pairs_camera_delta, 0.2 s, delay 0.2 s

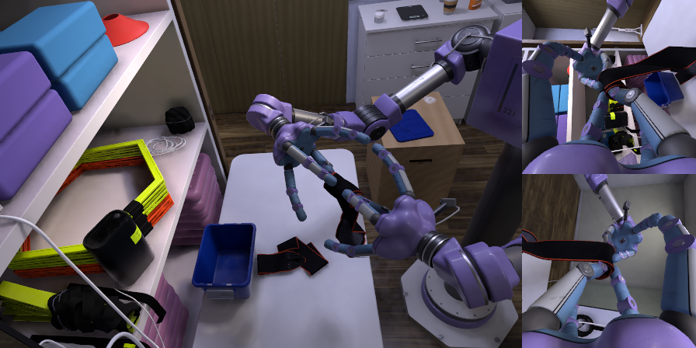R 158 12 790, 55 65 -53, -65 -7 -76, 1, tips 0 -10 181, 115 0 177, 2 10 184, -115 0 177. L 199 53 746, -50 -39 77, 77 20 61, 1, tips 0 11 182, 115 0 177, 3 -10 184, -116 0 177. Camera 1140, -15 -71 -69

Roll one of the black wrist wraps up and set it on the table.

R: position x=-3 y=+12 z=+9 rotation rx=+27.2 ry=+28.5 rz=-22.2 grip=-1 thumb thumb_x=+0 thumb_y=+13 thumb_z=-7 index index_x=+0 index_y=+0 index_z=+0 middle middle_x=-2 middle_y=-19 middle_z=-10 ring ring_x=+0 ring_y=+0 ring_z=-1 | L: position x=-2 y=+11 z=+7 rotation rx=+20.4 ry=+17.9 rz=-35.8 grip=-1 thumb thumb_x=+0 thumb_y=-14 thumb_z=-8 index index_x=+1 index_y=+0 index_z=-1 middle middle_x=-3 middle_y=+19 middle_z=-10 ring ring_x=+0 ring_y=+0 ring_z=+0
